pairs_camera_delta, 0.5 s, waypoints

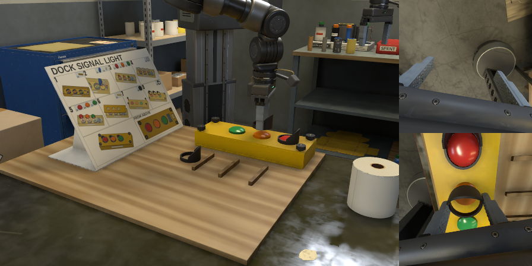R 182 -31 1111, 1 94 34, -36 32 -88, 58. L 651 -341 1430, 0 94 35, -89 16 -42, 110. Base. Camera 458, 0 -94 -34

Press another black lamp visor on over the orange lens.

R: position x=+1 y=+18 z=+6 rotation rx=+0.0 ry=-0.1 rz=+0.0 grip=-10 | L: position x=+0 y=+0 z=+0 | base forward=+0 left=+0 turn_left=+0.1
